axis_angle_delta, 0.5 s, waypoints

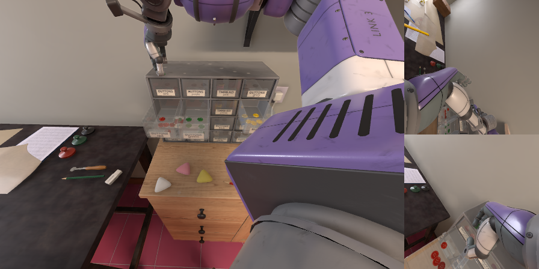R 523 -283 351, 1 0 -100, 93 -35 1, 17, tips 17 24 107, 17 70 107, 6 44 74, -10 41 66. L 315 72 598, 30 -95 10, -91 -25 34, 96, tips 15 12 123, 21 -106 124, 4 -106 125, -13 -107 122. Camera 102 -59 499, 52 -53 -67, -71 -71 0

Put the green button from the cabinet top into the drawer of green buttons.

right position: 2.7 -3.4 -0.3; rotation: -0.02 -0.11 0.99 11.3; gripper: 1.7; thumb: 0.0 0.0 0.0; index: 0.0 0.0 0.0; middle: 0.0 0.0 0.0; ring: 0.0 0.0 0.0
left position: 0.0 0.0 0.0
